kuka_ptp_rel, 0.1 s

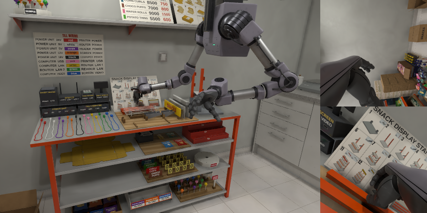R joints 14 10 64 -33 -68 83, 498 -472 82, 2 -9 -100, 27 -96 9, 23, tips 15 28 125, 22 66 125, 5 66 125, -11 40 66, -27 38 59. L joints -48 11 128 -70 -54 31, 235 435 275, 5 86 -51, -98 -6 -21, 96, tips 15 12 123, 26 -105 124, 5 -106 125, -16 -106 122, -40 -102 103. Torso joints 637. Base. Camera 515 1192 555, -12 -95 -29, -99 12 2

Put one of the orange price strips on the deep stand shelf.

R: PTP_REL {A1 0.07, A2 -0.25, A3 -1.72, A4 -1.13, A5 1.55, A6 1.42}
R: GRIP(23.1)
L: PTP_REL {A1 -0.03, A2 0.08, A3 0.02, A4 0.03, A5 -0.05, A6 0.03}
